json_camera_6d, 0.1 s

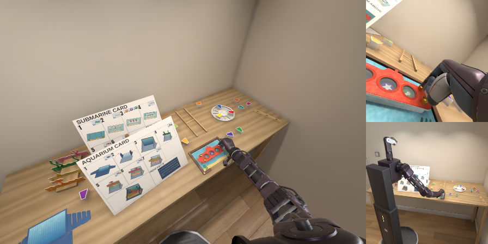R 226 137 829, -23 19 95, -19 -97 14, 0, tips 18 37 67, 15 39 104, 5 37 62, -8 33 56, -19 33 51. Base. Camera 724, 0 -70 -72
{"arm": {"position": [0.226, 0.137, 0.829], "rotation": [-0.954, 0.149, -0.262, -0.191, -0.971, 0.145], "gripper": 0.000, "thumb": [0.018, 0.037, 0.067], "index": [0.015, 0.039, 0.104], "middle": [0.005, 0.037, 0.062], "ring": [-0.008, 0.033, 0.056], "little": [-0.019, 0.033, 0.051]}, "base": [0.000, 0.000, 0.000]}

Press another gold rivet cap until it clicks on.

{"arm": {"position": [0.227, 0.144, 0.832], "rotation": [-0.954, 0.149, -0.261, -0.192, -0.970, 0.147], "gripper": 0.000, "thumb": [0.018, 0.037, 0.067], "index": [0.015, 0.041, 0.105], "middle": [0.005, 0.037, 0.062], "ring": [-0.008, 0.033, 0.056], "little": [-0.019, 0.033, 0.051]}, "base": [0.000, 0.000, 0.000]}
